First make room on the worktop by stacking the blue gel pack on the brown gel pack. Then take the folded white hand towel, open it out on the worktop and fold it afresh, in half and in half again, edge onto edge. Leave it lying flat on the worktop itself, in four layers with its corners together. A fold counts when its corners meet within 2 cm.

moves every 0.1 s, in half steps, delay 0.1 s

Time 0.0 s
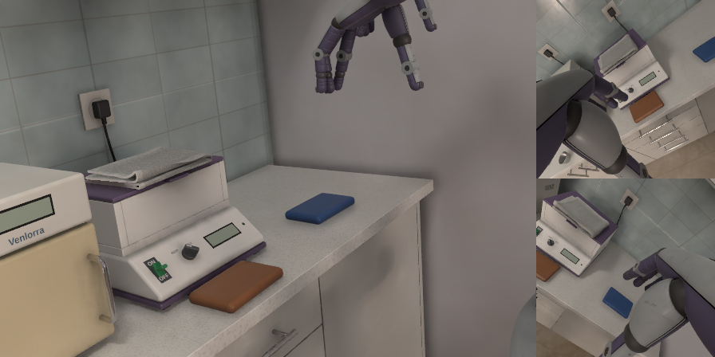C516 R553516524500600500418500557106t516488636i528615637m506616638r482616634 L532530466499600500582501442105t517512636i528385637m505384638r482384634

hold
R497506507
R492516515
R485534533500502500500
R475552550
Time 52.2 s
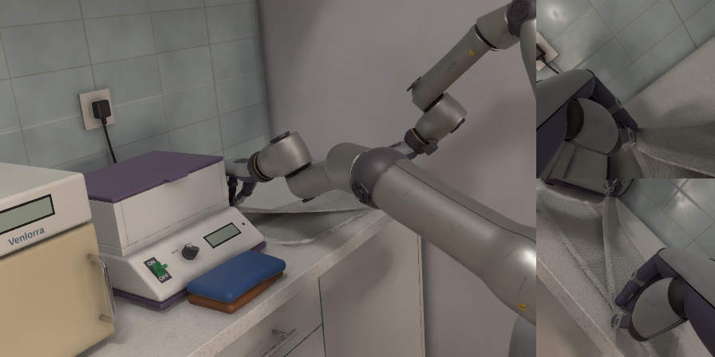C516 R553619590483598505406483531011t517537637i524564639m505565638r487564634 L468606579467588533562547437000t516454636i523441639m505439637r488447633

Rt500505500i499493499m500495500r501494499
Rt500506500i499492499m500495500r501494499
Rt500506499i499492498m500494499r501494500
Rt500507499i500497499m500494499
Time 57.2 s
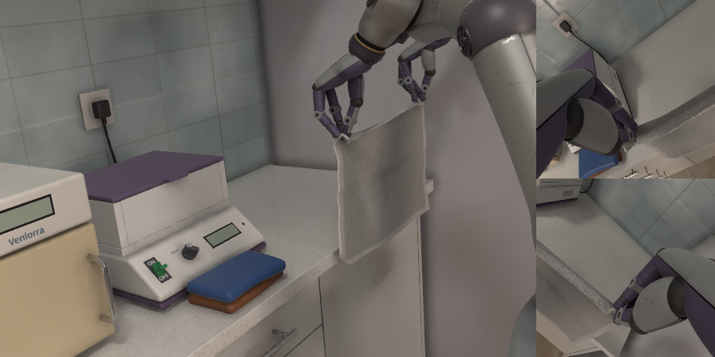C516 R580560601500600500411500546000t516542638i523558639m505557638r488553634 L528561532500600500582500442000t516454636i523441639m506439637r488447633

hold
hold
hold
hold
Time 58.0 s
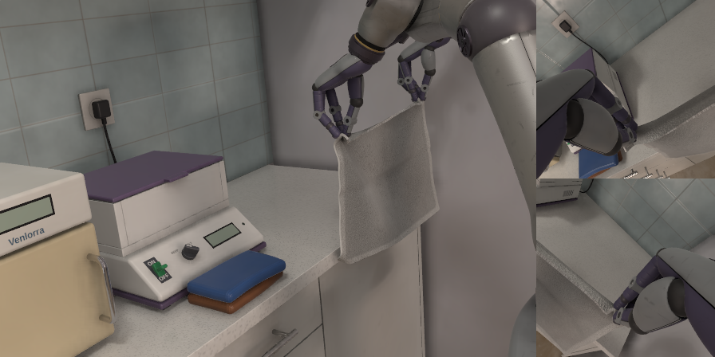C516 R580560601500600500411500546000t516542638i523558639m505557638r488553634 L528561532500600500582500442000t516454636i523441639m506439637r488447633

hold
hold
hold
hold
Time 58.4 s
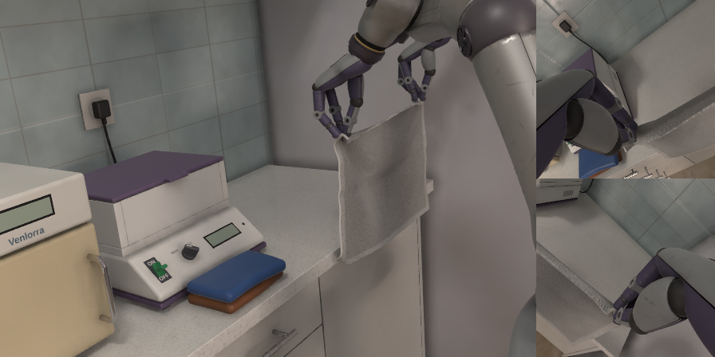C516 R580560601500600500411500546000t516542638i523558639m506557638r488553634 L528561532500600500582500442000t516454636i523441639m506439637r488447633

hold
hold
hold
hold
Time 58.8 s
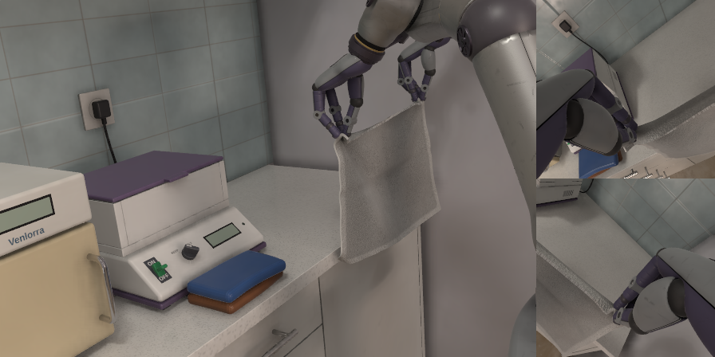C516 R580560601500600500411500546000t516542638i523558639m506557638r488553634 L528561532500600500582500442000t516454636i523441639m505439637r488447633

hold
hold
hold
hold
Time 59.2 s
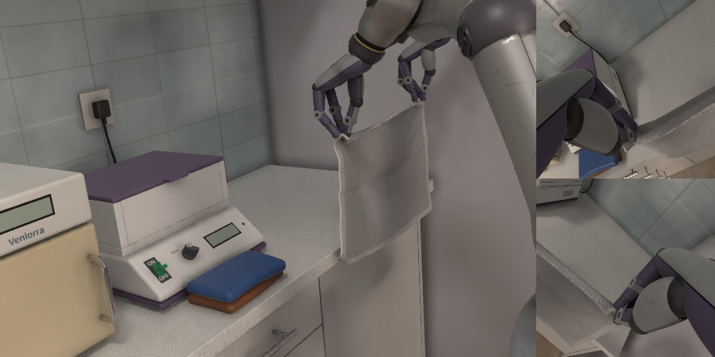C516 R580560601500600500411500546000t516542638i523558639m506557638r488553634 L528561532500600500582500442000t516454636i523441639m506439637r488447633

hold
hold
hold
hold
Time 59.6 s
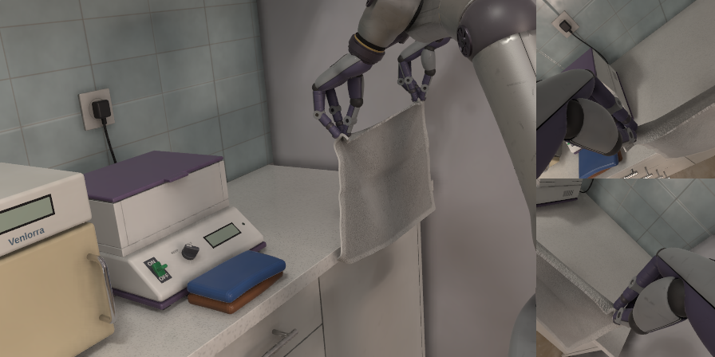C516 R580560601500600500411500546000t516542638i523558639m505557638r488553634 L528561532500600500582500442000t516454636i523441639m505439637r488447633

hold
hold
hold
hold
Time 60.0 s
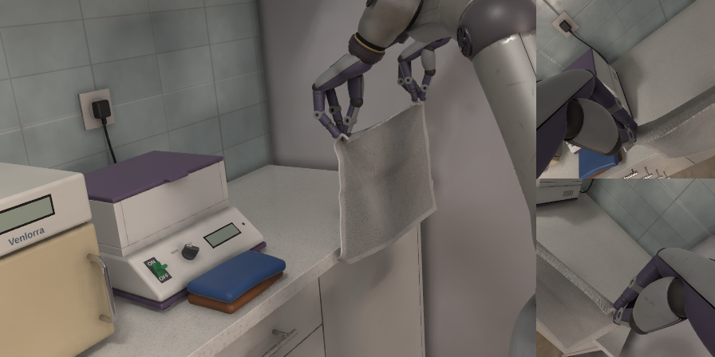C516 R580560601500600500411500546000t516542638i523558639m505557638r488553634 L528561532500600500582500442000t516454636i523441639m506439637r488447633

hold
hold
R489502510 L487504510
R473506520500498500500 L473506520500502502500
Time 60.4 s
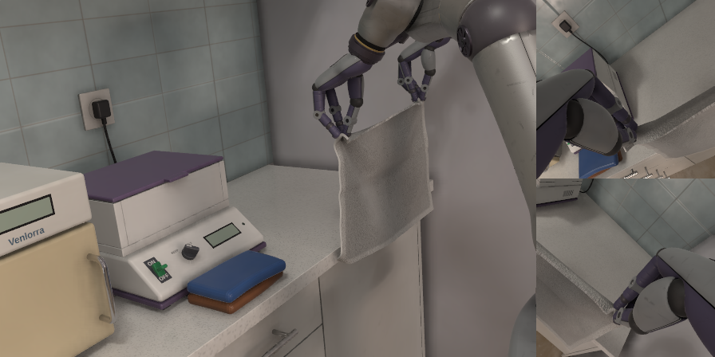C516 R580560601500600500411500546000t516542638i523558639m506557638r488553634 L528561532500600500582500442000t516454636i523441639m505439637r488447633

R451512538 L453512537503502504500
R437514552500496500500 L437514550503504506500
R424522560500496500500 L424522558503504506500
R422524560502496502500 L424524558505504507500
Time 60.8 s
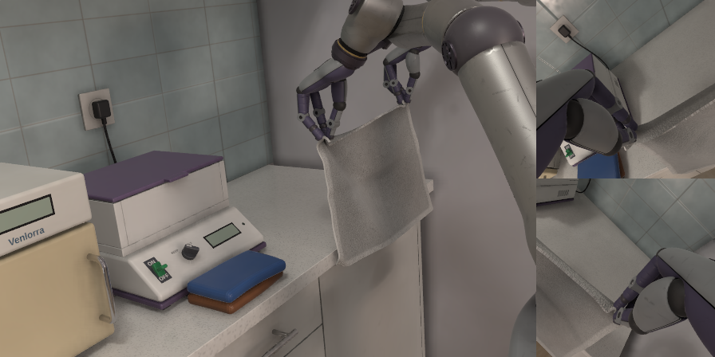C516 R571563608501600500410501544000t516542638i523558639m506557638r488553634 L519563539498600501581503441000t516454636i523441639m505439637r488447633

R422530562503496504500 L424532558510506511500
R424536562503496506500 L428536557512506514500
R428540559503496508500 L427538555513506516500
R428544557503498508500 L430544557513508516500
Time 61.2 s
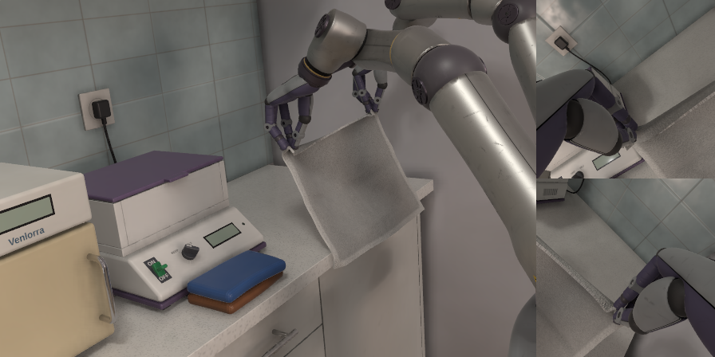C516 R554569621499600501409498541000t517542638i523558639m506557638r488553634 L502569552491599507578512438000t516454636i523441639m506439637r488447633

R433548554505498509500 L433550552515508516500
R437556552506498511500 L436558548514506514500
R441566549506500511500 L440566545514506514500
R444574547506500513500 L444572545514506514500r500501500
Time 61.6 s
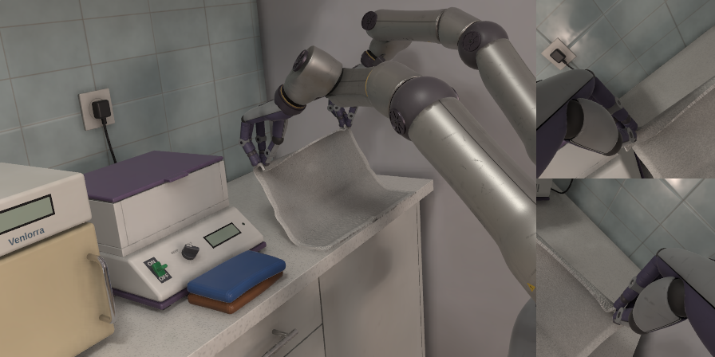C516 R539580633492600503408491539000t517542638i523558639m505557638r488553634 L487580563481597517572526436000t516454636i523441639m505439637r488447633

R448574544508500515500 L448576542514506514500
R452576542506500515500 L449576540514504514500
R455578537506500515500 L453578537514504514500
R465578534506500513500 L463576534512504512500
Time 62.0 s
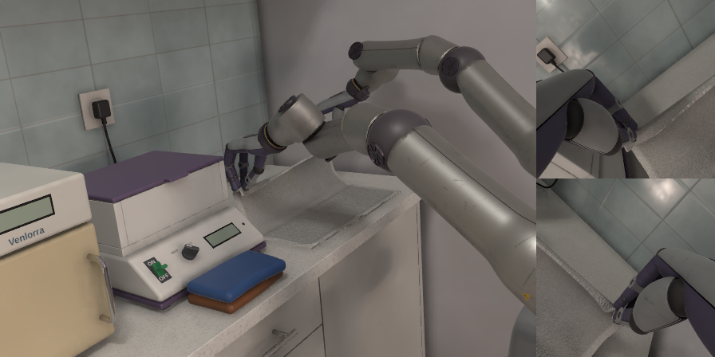C516 R527596643482598507410481538000t517543638i523558639m505557638r488553634 L475596573471592526567539436000t516454636i523441639m505439637r488447633

R473568524506500513500 L471568524509504507500
R484558515505500509500t504533485 L480556515
R491540507503500506500 L489538508502502502500
R495526505503500504500 L495524505
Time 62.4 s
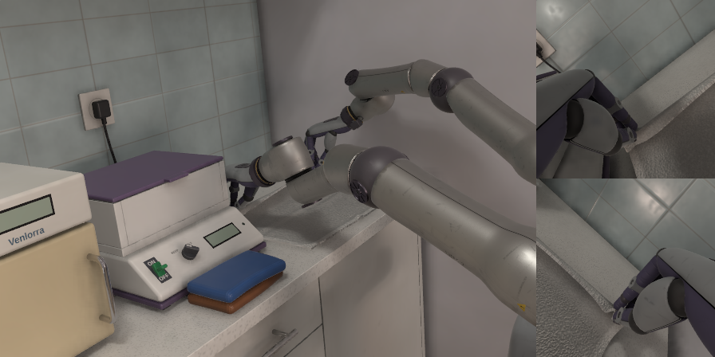C516 R520611648474596511412471537000t517543638i523558639m505557638r488553634 L469610578467589532563546437000t516453636i523441639m505439637r488447633

L498510502
R500504500
hold
hold
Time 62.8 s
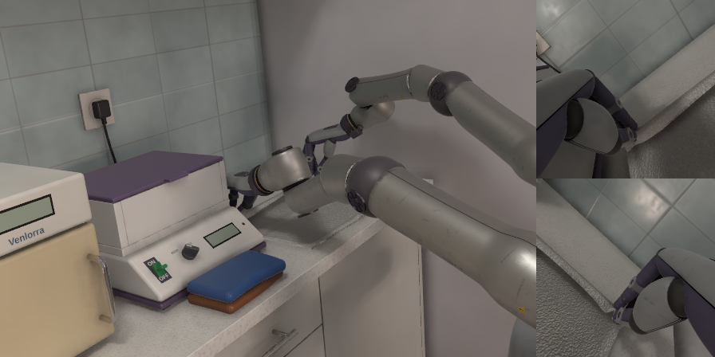C516 R520615649472595512412469537000t517543638i523558639m505557638r488553634 L468614579467589533562546437000t516453636i523441639m505439637r488447633

R497500505500500502500 L493500507505500503500
R493502507501502504500 L486502512507502507500
R489504510501502506500 L484506513509502507500
R489502510501500506500 L485502510509502505500
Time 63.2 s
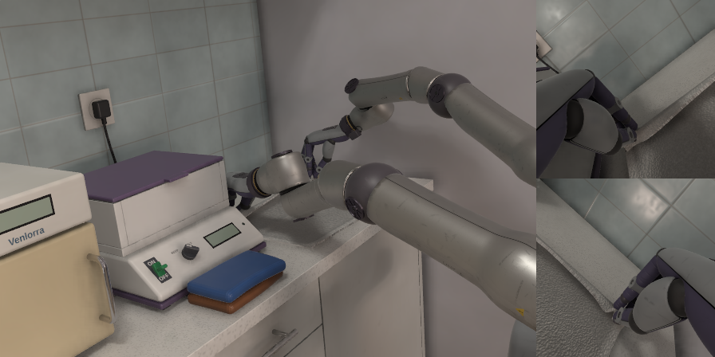C516 R518615650470595513413468538000t516543638i523558639m506557638r488553634 L466614580465586536560550438000t516453636i523441639m506439637r488447633

L491502507505502503500
hold
hold
hold
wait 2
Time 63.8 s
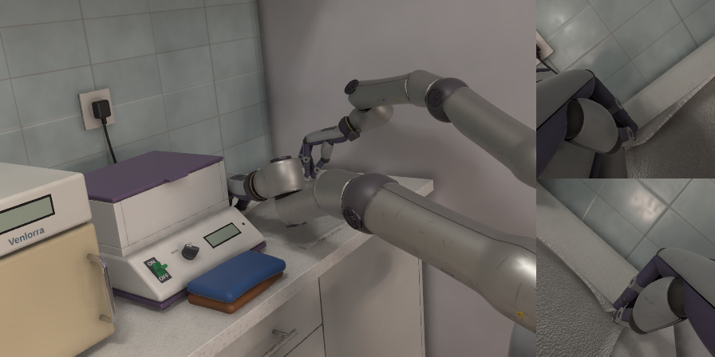C516 R517615651468594513414466537000t516543638i523558639m505557638r488553634 L464614582463585539559553439000t517452636i523444638m506439637r488447633

Ri498478490 Li498519492
Rt503523490i499487495m500496497r500505500 Lt502484492i499511495m500504497r500495501
Rt501504497i500503500m500507499r499510500 Lt501503499i500496499m500496500r499486501
Rt500490499i501511499m500511499r498522502 Lt500515501i501489499m500491500r499484500
Rt500487500i501513499m500513500r499515500 Lt500518502i501487500m500490501
Rt500486501i501514500r499508499 Li501489500r499492499
